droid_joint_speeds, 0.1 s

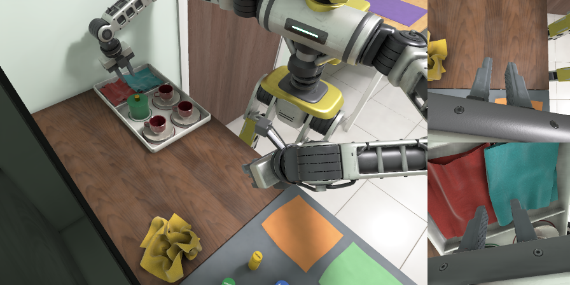R joints 78 86 -100 81 93 -83 93, 303 -557 73, -25 3 -97, -96 15 25, 31. L joints 95 42 -95 88 129 -72 -69, 456 92 240, -20 -58 -79, -95 32 0, 19. Torso joints 418. Base. Camera 813 236 750, -53 -38 -76, -63 78 5

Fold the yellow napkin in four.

[0.07, 0.02, 0.07, 0.03, -0.02, -0.13, -0.12, 0.71, 0.05, 0.00, -0.05, 0.02, -0.05, 0.04, 0.21, 0.83, 0.001, 0.000, 0.000, 0.00]
